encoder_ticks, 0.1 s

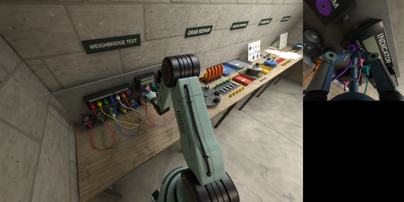R joints 17 38 122 -18 -70 67, 627 -128 1057, 100 -1 -10, 4 -87 49, 2, tips 0 -10 145, 4 3 143, -10 7 146. Torso joints 310. Base. Camera 36 167 1567, 62 -38 -69, -52 -85 0
2247,2485,3431,1844,1247,2806,2,0,-10,145,4,3,143,-10,7,146,310,0,0,2048

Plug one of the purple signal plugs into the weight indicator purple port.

2248,2488,3429,1841,1238,2805,0,0,-5,144,3,2,143,-1,1,142,310,0,0,2048
